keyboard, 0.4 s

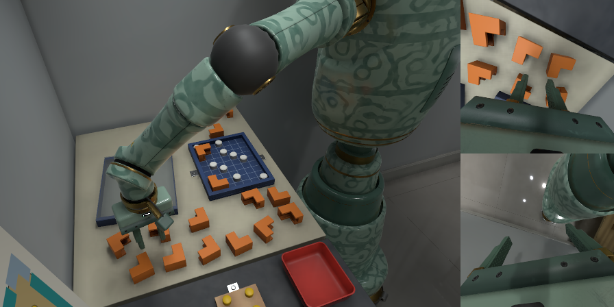R 479 715 1129, 18 96 -19, -65 -3 -76, 110. L -177 606 442, 0 100 1, -87 1 -49, 37. Base. Camera 1410, 0 64 77, 100 0 0

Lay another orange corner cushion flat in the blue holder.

L> a17 f7 s27 q1
